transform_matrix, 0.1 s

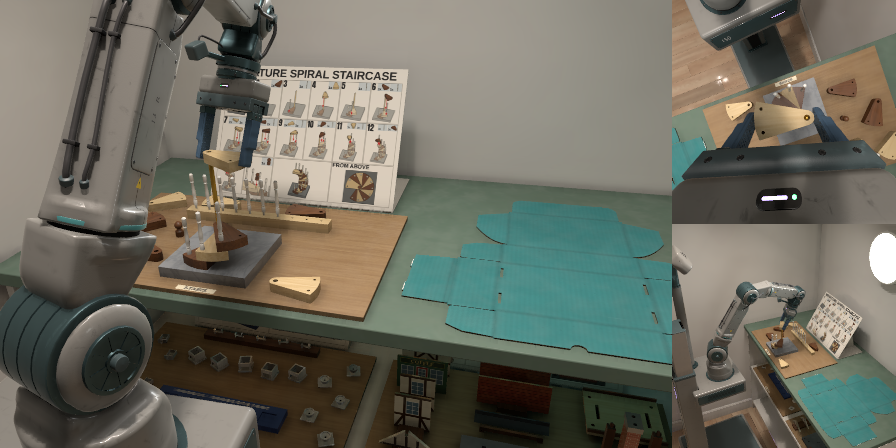R 491 29 209, -39 12 -91, 32 95 -1, 81. Camera -319 -363 511, 87 23 -44, 23 -97 -3
matrix: -0.864 0.316 -0.391 0.491 0.291 0.949 0.123 0.029 0.410 -0.007 -0.912 0.209; gripper: 0.081

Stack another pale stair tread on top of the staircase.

matrix: -0.865 0.316 -0.390 0.492 0.290 0.949 0.125 0.030 0.410 -0.006 -0.912 0.175; gripper: 0.071
